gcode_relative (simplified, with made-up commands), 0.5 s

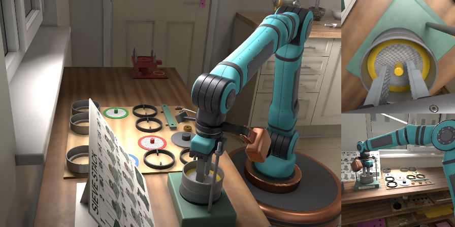R 698 435 106, 0 0 -100, -74 -67 0, 28. Camera 1098 1099 647, -37 -82 -44, -93 37 7

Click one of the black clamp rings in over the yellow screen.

G91 G1 X-6.7 Y-3.8 Z105.7
